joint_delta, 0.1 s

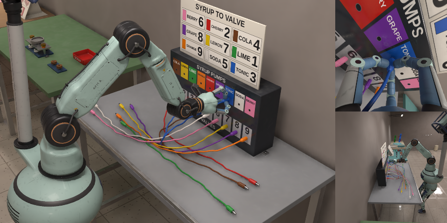R joints 15 34 117 -18 -56 68, 654 -115 204, 98 0 -21, 11 -86 50, 11, tips 0 -14 132, 11 7 131, -12 7 131. Torso joints 305. Base. Camera -476 -1204 1101, 52 68 -52, 79 -61 0

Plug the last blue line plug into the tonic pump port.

R497509481502512502489t500509495i488493491m513491491 B500500500
